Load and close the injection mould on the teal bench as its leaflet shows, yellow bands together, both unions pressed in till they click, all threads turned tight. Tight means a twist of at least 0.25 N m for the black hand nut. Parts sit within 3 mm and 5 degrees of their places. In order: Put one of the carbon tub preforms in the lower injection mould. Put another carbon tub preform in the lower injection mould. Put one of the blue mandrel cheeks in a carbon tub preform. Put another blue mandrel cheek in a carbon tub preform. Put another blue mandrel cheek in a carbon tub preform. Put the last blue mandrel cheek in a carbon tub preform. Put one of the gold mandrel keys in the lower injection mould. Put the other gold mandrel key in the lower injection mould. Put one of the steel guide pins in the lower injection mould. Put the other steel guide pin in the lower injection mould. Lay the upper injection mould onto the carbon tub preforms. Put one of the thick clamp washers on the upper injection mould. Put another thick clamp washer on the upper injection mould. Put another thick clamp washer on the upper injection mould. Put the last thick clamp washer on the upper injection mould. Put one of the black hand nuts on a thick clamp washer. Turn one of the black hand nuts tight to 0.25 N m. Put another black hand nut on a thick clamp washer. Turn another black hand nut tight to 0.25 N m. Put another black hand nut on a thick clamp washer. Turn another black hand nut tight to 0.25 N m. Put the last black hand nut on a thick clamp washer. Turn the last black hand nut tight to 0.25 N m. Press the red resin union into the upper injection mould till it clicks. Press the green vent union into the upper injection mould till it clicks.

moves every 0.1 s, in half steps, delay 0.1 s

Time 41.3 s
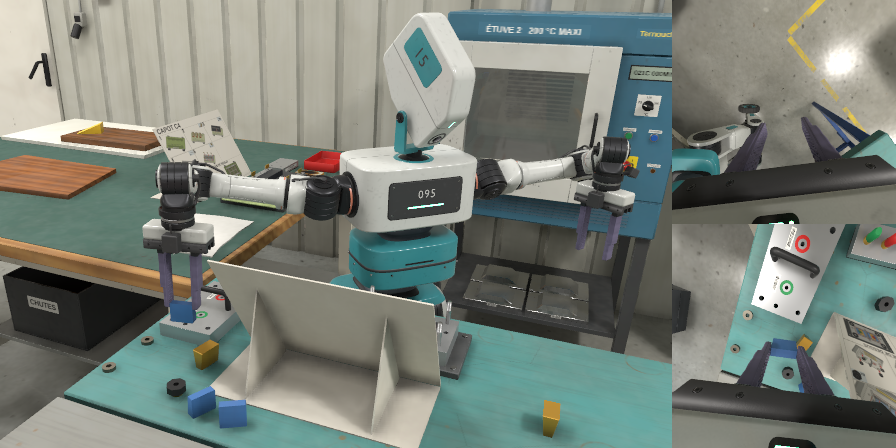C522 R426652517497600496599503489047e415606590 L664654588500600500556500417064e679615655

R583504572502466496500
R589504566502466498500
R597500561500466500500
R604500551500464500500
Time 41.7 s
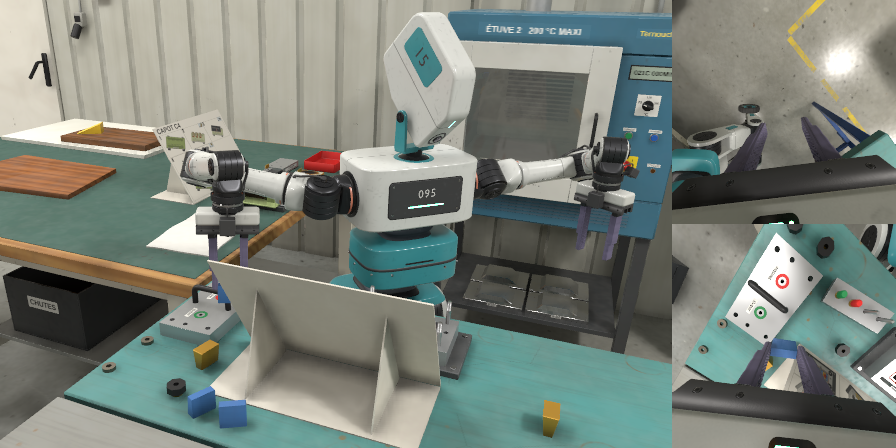C522 R445651534497600495599504516047e416605603 L664654588500600500556500417064e679615656

R606502539502464498500e494512450
R609502529502466498500e492520414
R601502517502468500500e498520386
R596502509502470500500e513530354
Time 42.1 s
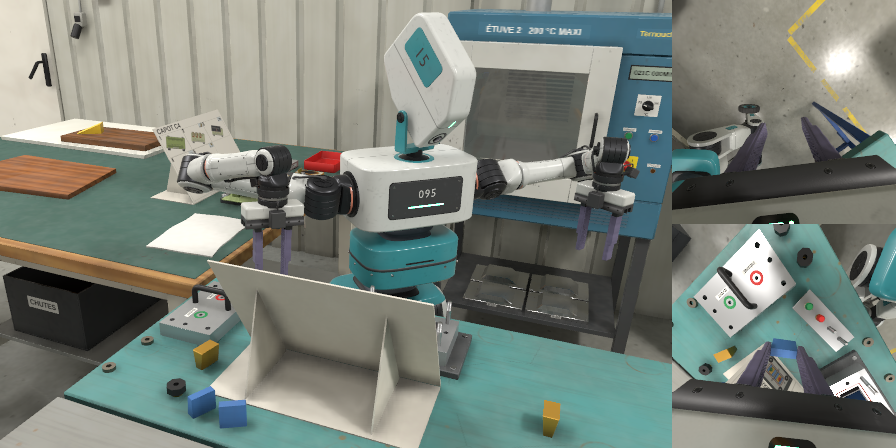C522 R468651543496600493591506541047e415607593 L665654588500600500556500417064e679615656

R578500502502476498500
R552500499502484498500
R538502498502490498500
R532500496500492500500e527518437 Le500502500
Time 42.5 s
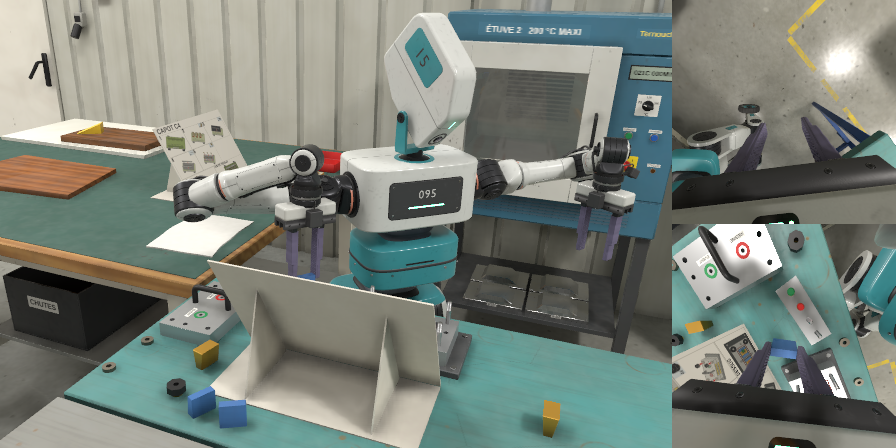C522 R484652544497600493582506557047e419615565 L665654588500600500556500417064e679615656

R530500495500492500500e524500451 Le500504500
R532498496500490500500e524492457 Le500504500
R532500498500490500500e528496457 Le498500500
R542500492500486502500e543496440
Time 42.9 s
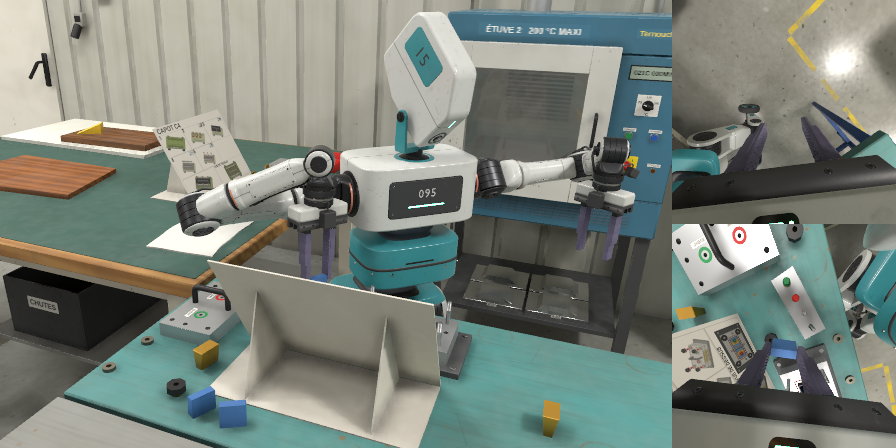C522 R491652543497600493578506562047e425617553 L665654588500600500556500417064e679615655

R571500479500478502500e570490413
R598498469498472502500e591480402
R606500465498472502500e596468419 Le498498500
R602500463500472500500e587456442
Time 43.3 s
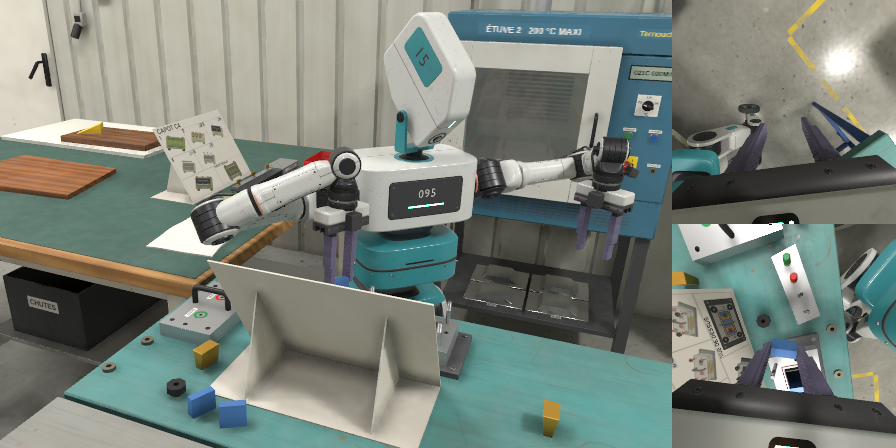C522 R505652539496600492568508573047e440615535 L665654588500600500556500417064e679615655

R602498461500474500500e580450456
R604500461498474500500e582444466
R604502461498476500500e583442476
R602504461498478500500e581456480
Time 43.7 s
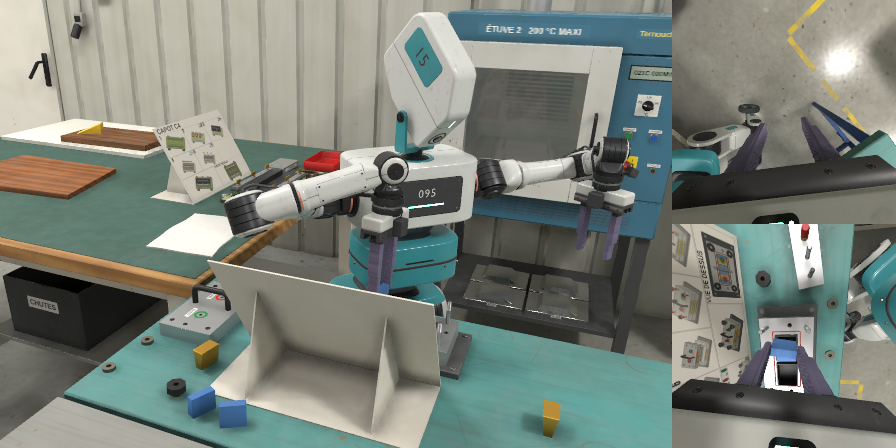C522 R527652530495600492552510585047e459604524 L665654588500600500556500417064e679615655

R596512463498482498500
R580520470498486498500
R549526480500490498500
R525524489500494498500
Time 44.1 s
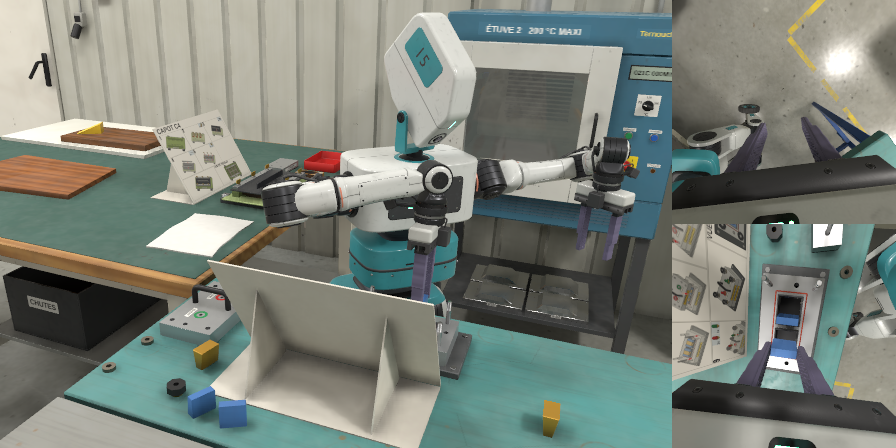C522 R547655523495599490540511591047e477599519 L665654588500600500556500417064e679615655

R508514496
R502504500
hold
hold
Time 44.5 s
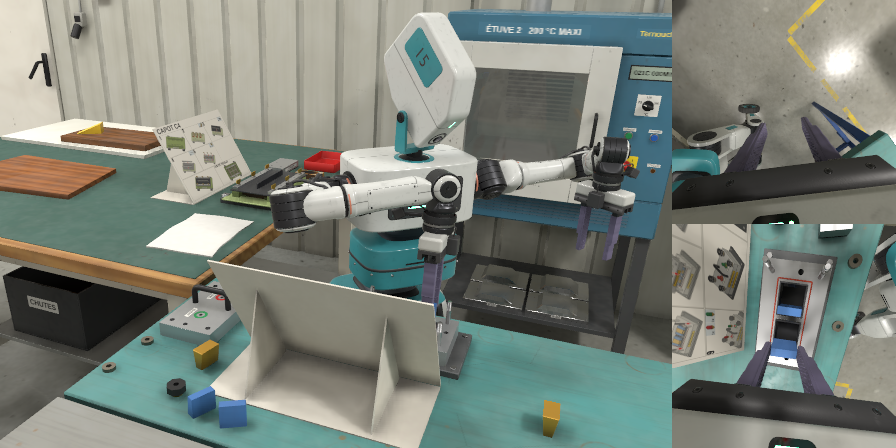C522 R550658521496599490537511592047e479600518 L665654588500600500556500417064e679615655

R500502500
R500504500
R500506500
R500508500
hold
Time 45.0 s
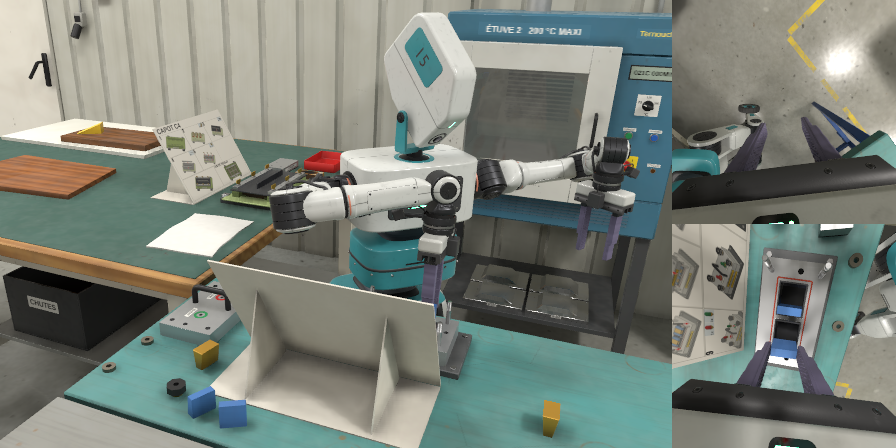C522 R551659521496599490537510592047e479601518 L665654588500600500556500417064e679615655

R502502502
R502504502
R500508502500500498500
R498510496510500494500
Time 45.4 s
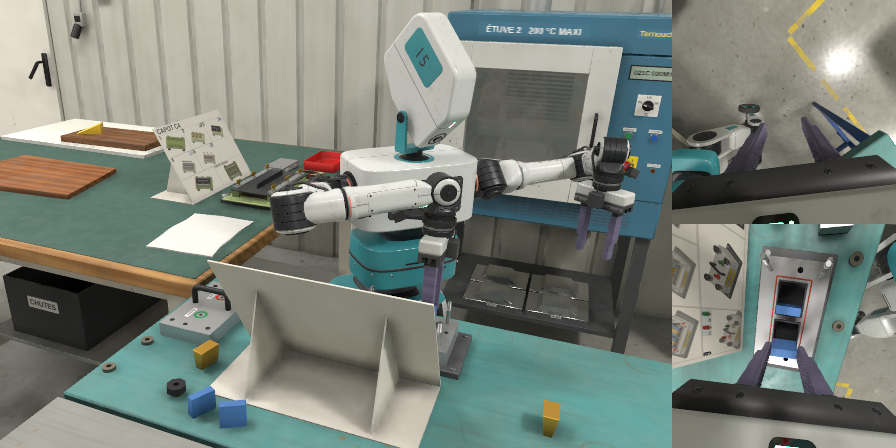C522 R551660522496599490537511592047e480601518 L665654588500600500556500417064e679615655

R496514494518500493500
R498520494514500495500
R502524496
R502524500
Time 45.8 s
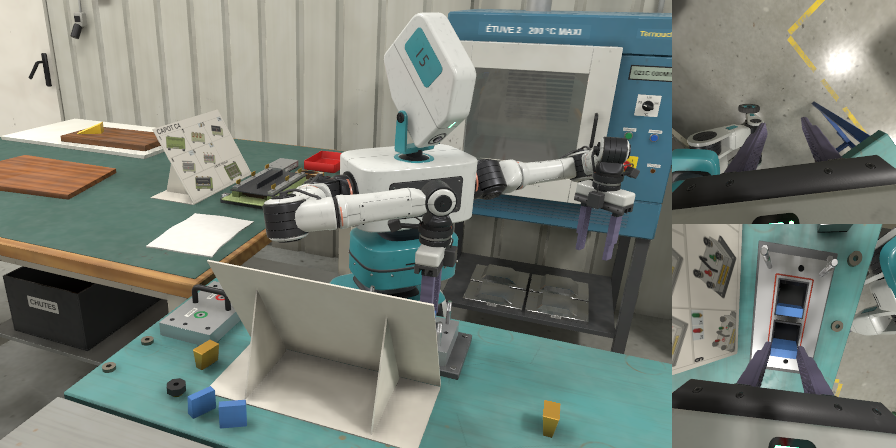C522 R550663521500600499538501593047e476605518 L665654588500600500556500417064e679615655

R502520500
R500512500
hold
hold
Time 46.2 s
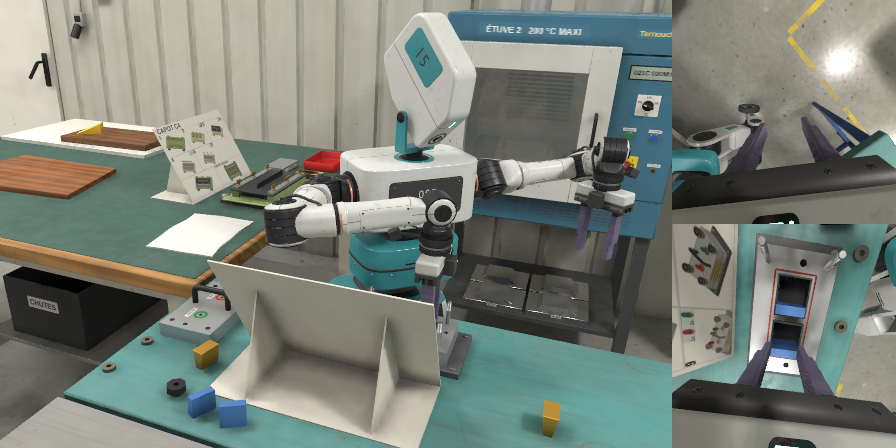C522 R551668521500600499538501593047e476608517 L665654588500600500556500417064e679615655

R500500500500500500516
hold
hold
hold
hold
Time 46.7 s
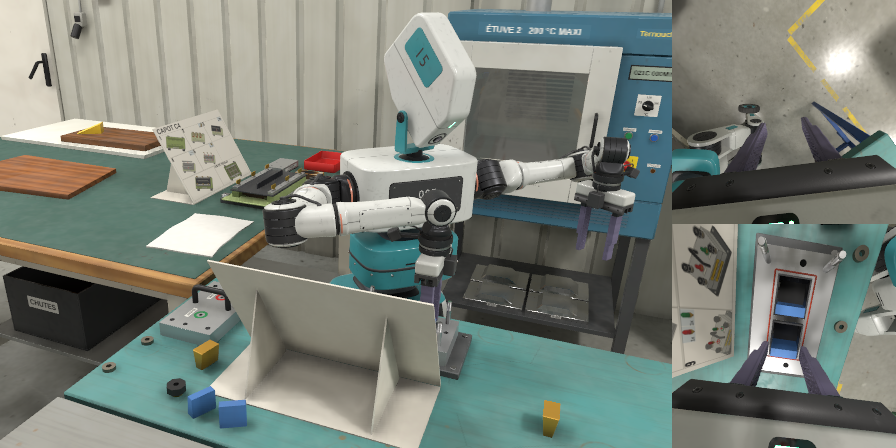C522 R551668521500600499538501593064e476608517 L665654588500600500556500417064e679615655

hold
R500492500
R500478500
R498458500500502500500
R496440498500506500500
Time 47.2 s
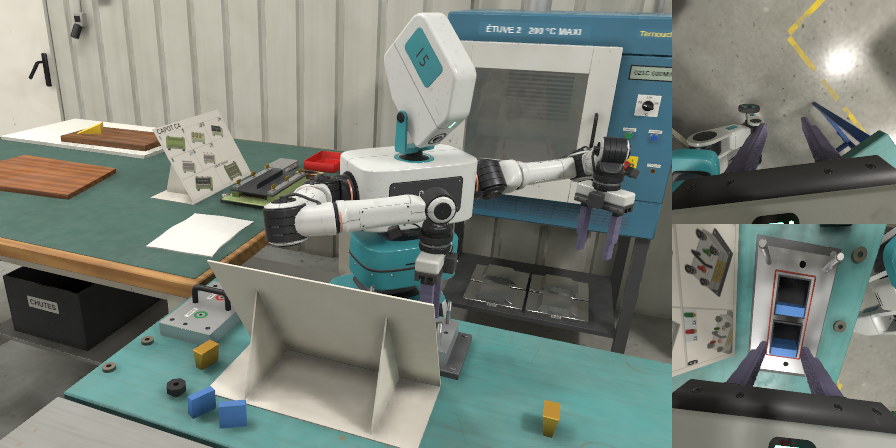C522 R551665521500600499538501593063e476607518 L665654588500600500556500417064e679615655

R486424491500510500500
R475412485500512500500e485454515
R459410478502514500500e471442525
R445416471502516500500e458440532
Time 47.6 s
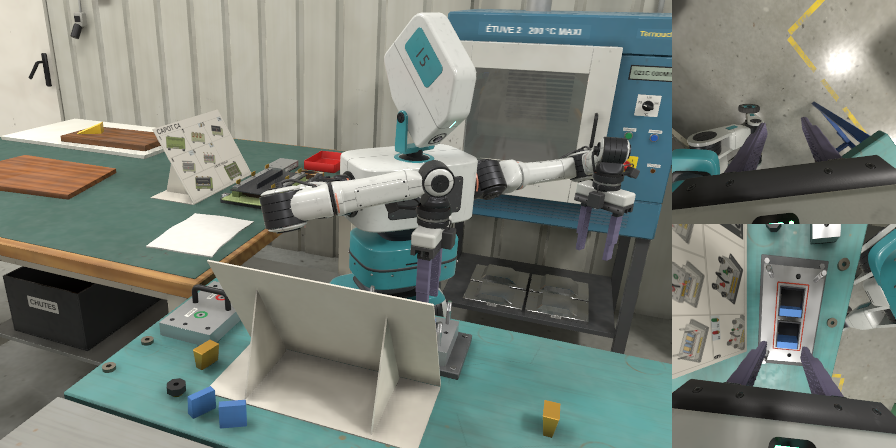C522 R548649519501600499544501590063e474599520 L665654588500600500556500417064e679615655

R434426463500520500500e452450536
R426438456500520502500e448456539
R420448454500520502500e450460542
R418452452500522500500e452468540
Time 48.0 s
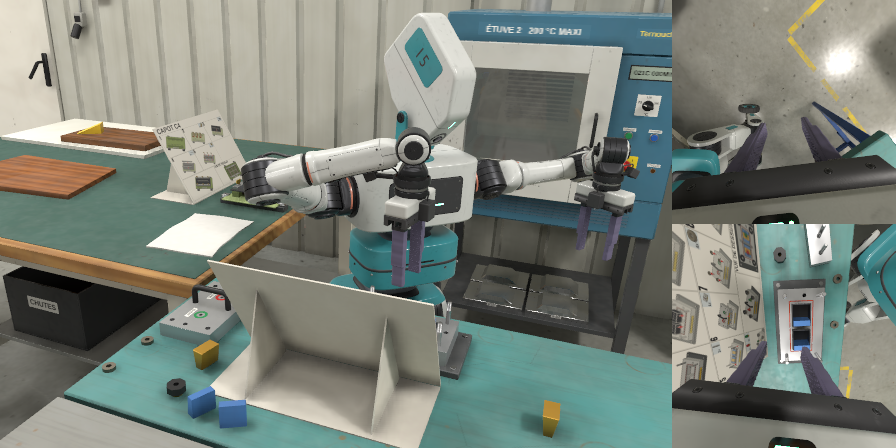C522 R534633511500600500556500583063e464588527 L665654588500600500556500417064e679615655

R416454452500524500500e458476536
R416456452500524502500e468474536
R416458452498524502500e476472535
R416458450498524502500e482472533
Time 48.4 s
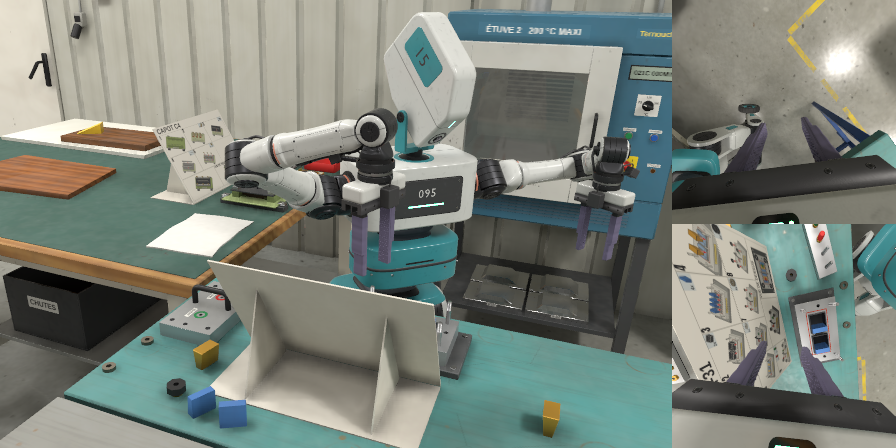C522 R516623501501600500569499572063e454582536 L665654588500600500556500417064e679615656

R414460450500524502500e489478525
R414462448500524502500e495488514
R415466446498524502500e500496504
R413472446498524502500e506492500
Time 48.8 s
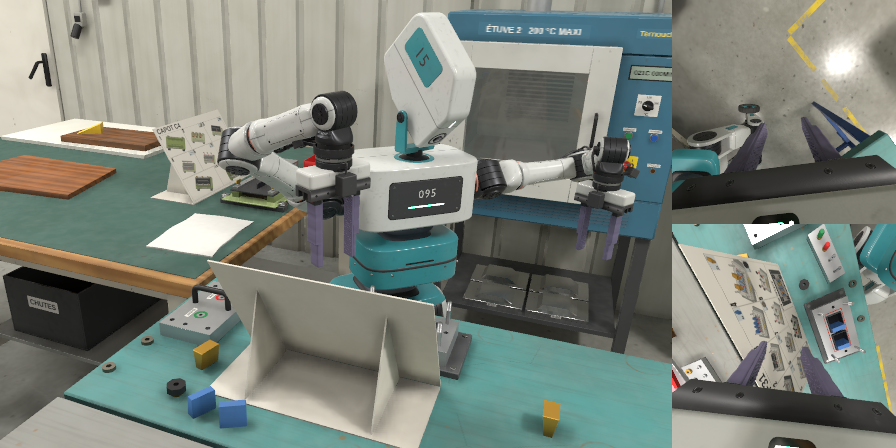C522 R497614490501600501581499558063e451578541 L665654588500600500556500417064e679615655

R411478444500524502500e516486499
R413486442500524504500e526486493
R415498440498522504500e529496483
R417514438498522504500e533508472
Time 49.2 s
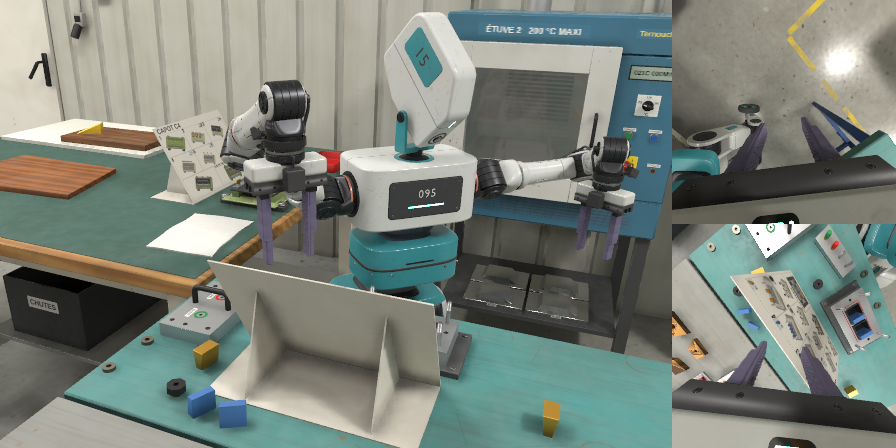C522 R477609478501600501591499542063e454575541 L665654588500600500556500417064e679615656

R423536440498522502500
R433562447498520502500
R448582457500518502500
R464596468500516504500
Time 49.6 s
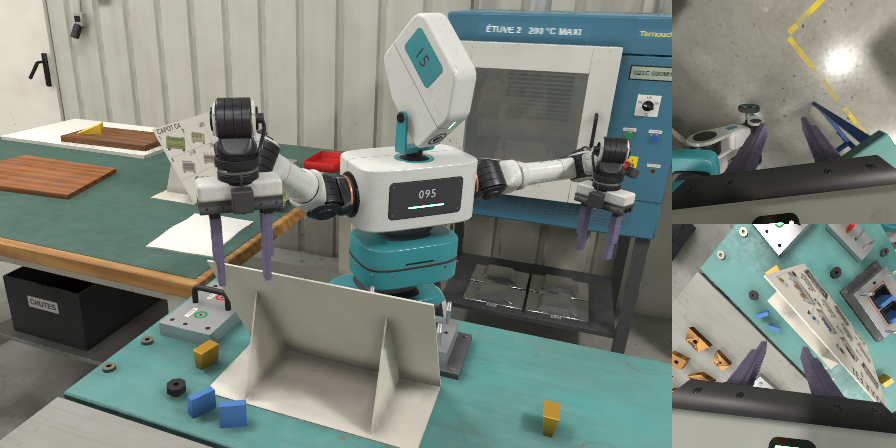C522 R461616466501600500596499527063e459580535 L665654588500600500556500417064e679615655

R479604481500514502500
R490606492498514502500
R496606496498510500500
R500606498
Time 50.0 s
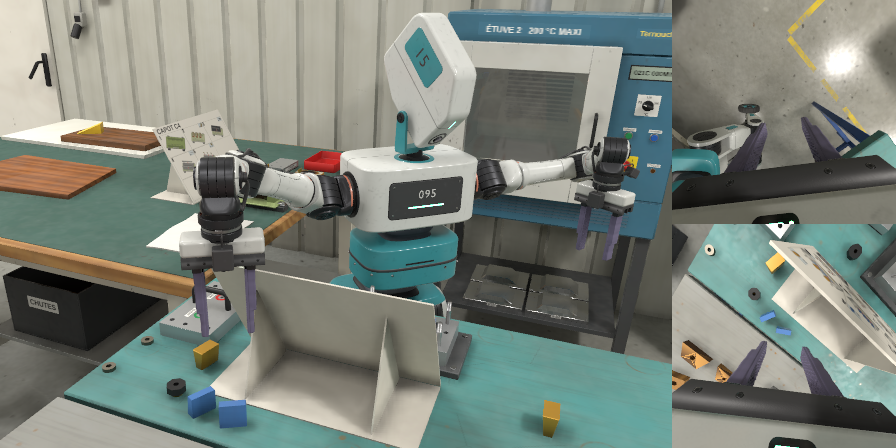C522 R455638462500600500599500516063e451589534 L665654588500600500556500417064e679615655

R500602498500502500500e466554504
R500594500
R500576500
R500554500
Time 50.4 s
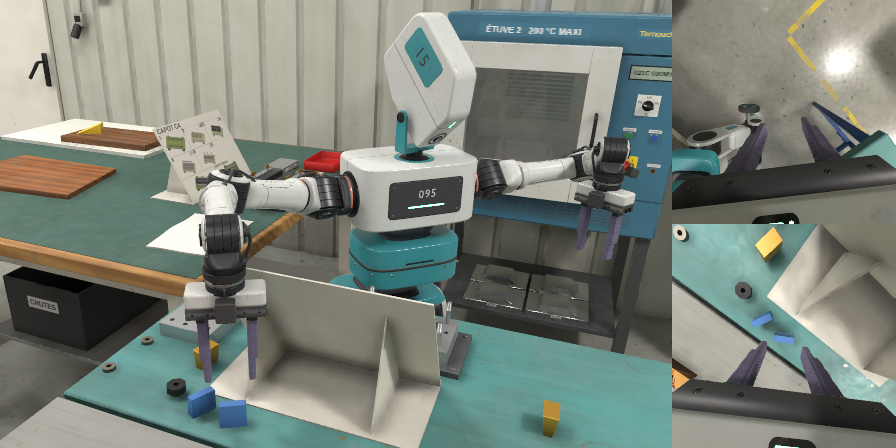C522 R455660462499600501599500514063e443599535 L665654588500600500556500417064e679615655

R500532500
R500514500
hold
hold
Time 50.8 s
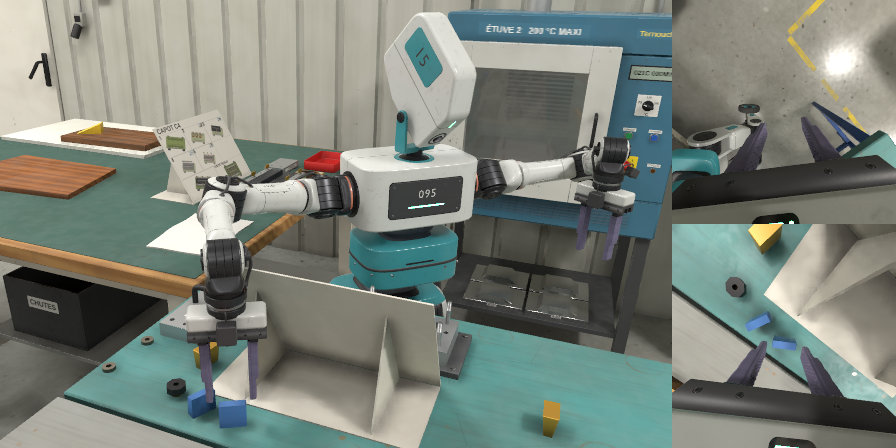C522 R455668462500600500599500514063e442602535 L665654588500600500556500417064e679615655

R500498500 L500498500
R500488500e498490502 L500490500e500490500
R500472500e498472502 L500474500e500474500
R500460500e500458502 L500460500e500458500
R500452500e500452502 L500452500e500452500
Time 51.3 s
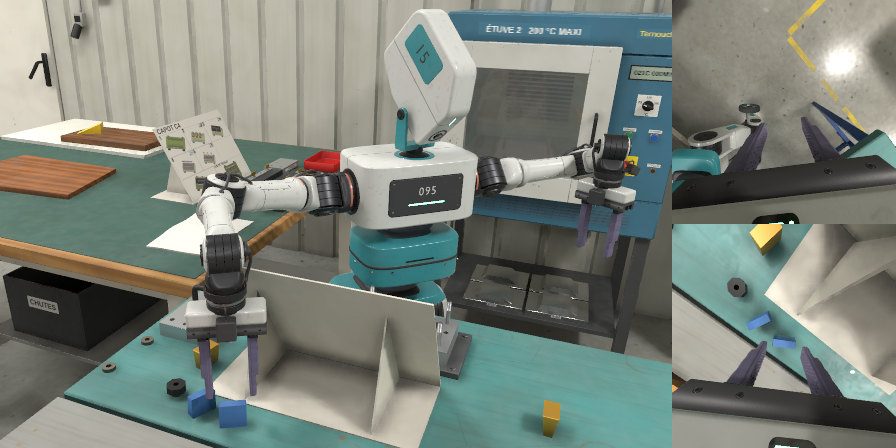C522 R455665462500600500599500514063e442599535 L665651588500600500556500417064e679613655

R500452500e500452502 L500450500e500452500
R500458500e500456500 L500458500e500456502
R500472500e500470500 L500472500e500470502
hold
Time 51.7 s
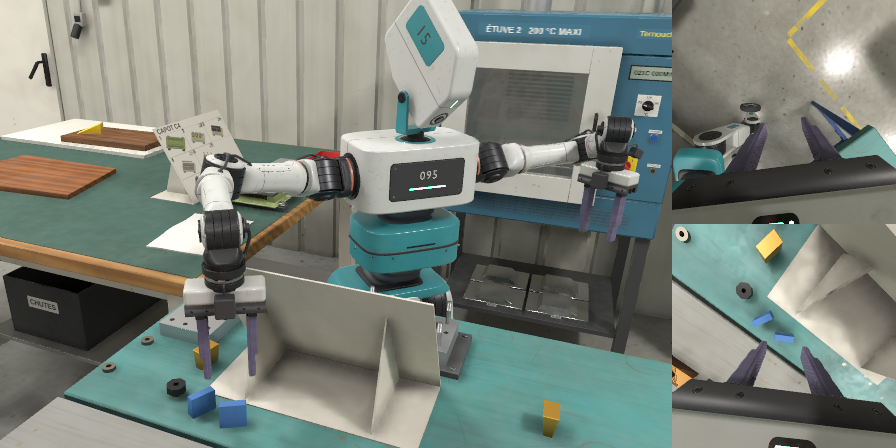C522 R455655462500600500599500514063e442589535 L665641588500600500556500417064e679602655

hold
hold
hold
hold
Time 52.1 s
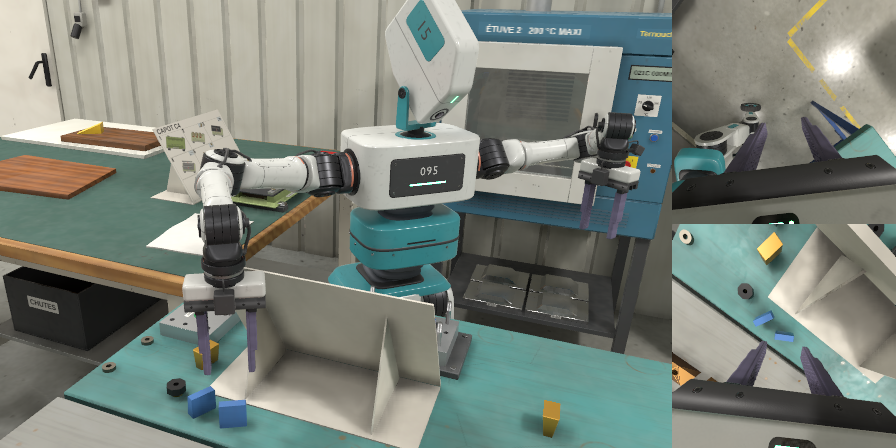C522 R455654462500600500599500514063e442588535 L665639588500600500556500417064e679601656

R500516500
R500536498e494522502
R500554500
R500558500
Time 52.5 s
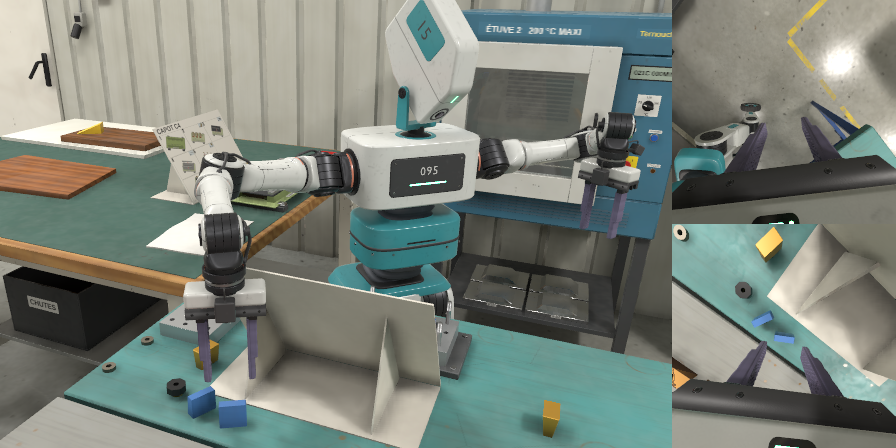C522 R455659461500600500599500514063e441590535 L665639588500600500556500417064e679601655

R500548500
R500534500
R500518500
hold
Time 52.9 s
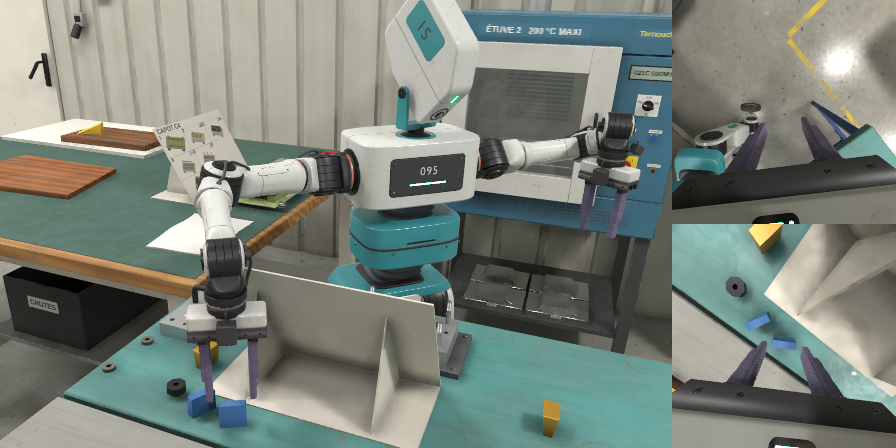C522 R455668461500600500599500514063e441594535 L665639588500600500556500417064e679601655

R500500500
hold
R500502500
R500514500
R500524500
R500526500
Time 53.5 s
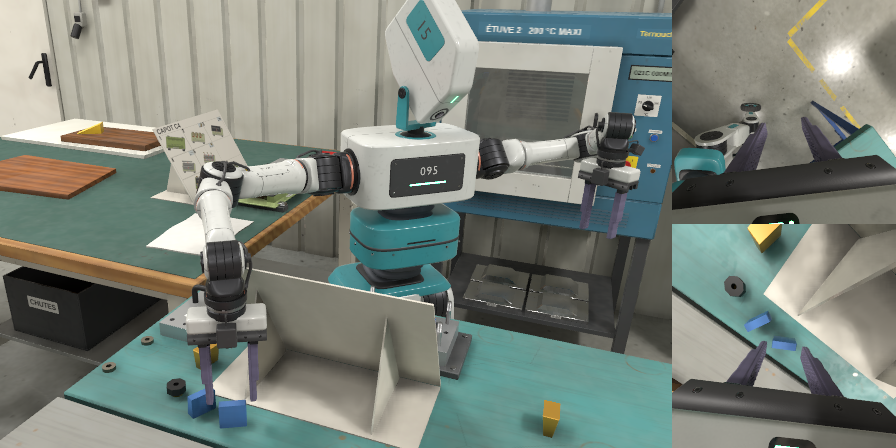C522 R455670461500600500599500514063e441595535 L665639588500600500556500417064e679601655

R500520500
R500510500
hold
hold
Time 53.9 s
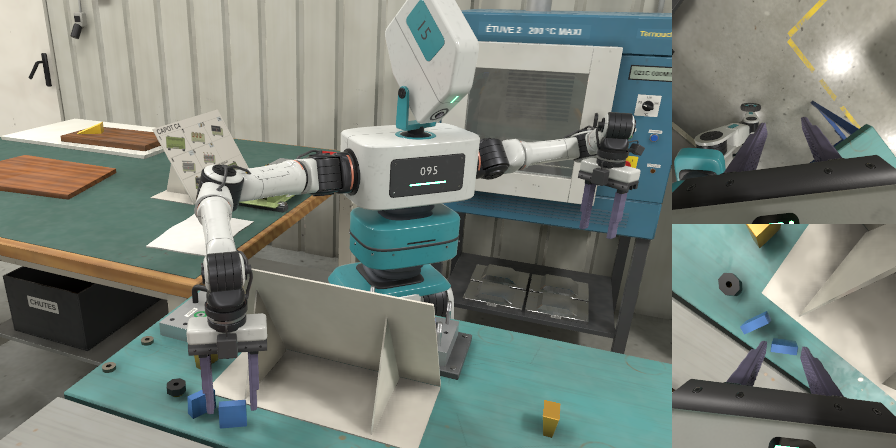C522 R455674461500600500599500514063e441596534 L665639588500600500556500417064e679601655

R500500500498500500473
hold
hold
R500500500
